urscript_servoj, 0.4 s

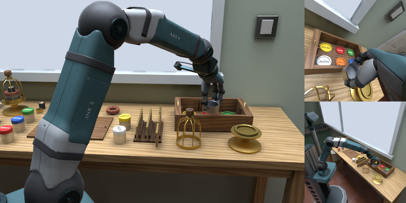R joints -10 20 93 30 0, 655 122 128, 0 0 -100, 99 17 0, 51, tips 15 10 124, 24 76 125, 7 76 125. Torso joints 492. Camera -57 -495 516, 55 74 -38, 80 -60 -1
servoj([-0.1768, 0.3549, 1.6189, 0.5224, 0.0055])
rq_move(121)
set_thumb([0.015, 0.010, 0.124])
set_index([0.024, 0.076, 0.125])
set_middle([0.007, 0.076, 0.125])
set_torso([0.492])

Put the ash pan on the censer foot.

servoj([-0.0242, 0.4364, 1.5321, 0.5291, 0.0024])
rq_move(159)
set_thumb([0.017, 0.032, 0.121])
set_index([0.023, 0.066, 0.123])
set_middle([0.006, 0.065, 0.122])
